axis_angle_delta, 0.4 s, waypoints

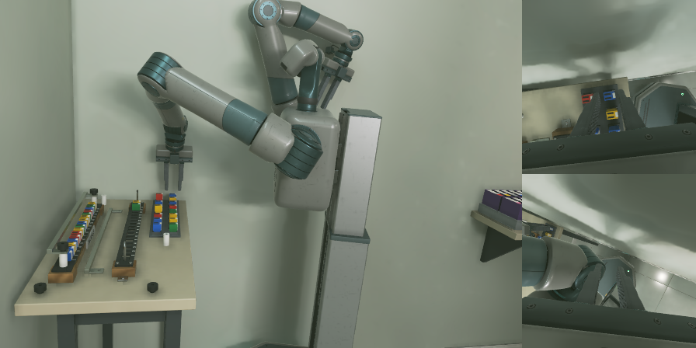R -6 -306 416, 33 -6 -94, -83 -49 -26, 30. L 515 -166 69, 7 -26 -96, -96 -28 0, 37. Base. Camera 106 1353 545, 5 -97 -25, -99 -8 9

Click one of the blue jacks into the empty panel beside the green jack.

right position: -0.1 0.0 0.0; rotation: -0.96 -0.28 0.07 0.1
left position: 0.0 0.1 -3.2; rotation: -0.90 -0.43 0.05 0.2
base: 0.0 0.0 0.0
